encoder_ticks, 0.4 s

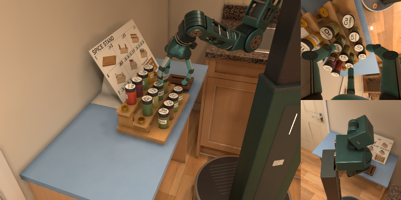R joints -109 18 101 -46 -111 -91, 21 424 186, -2 23 -97, -100 -8 0, 89, tips 0 -53 153, 46 26 153, -45 26 153. Torso joints 829. Base. Camera -814 627 680, 81 -12 -57, -16 -99 -3
808,2258,3201,1527,782,1009,89,0,-53,153,46,26,153,-45,26,153,829,0,0,2048

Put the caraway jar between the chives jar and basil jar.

853,2215,3376,1498,805,820,89,0,-53,153,46,26,153,-46,26,153,829,0,0,2048
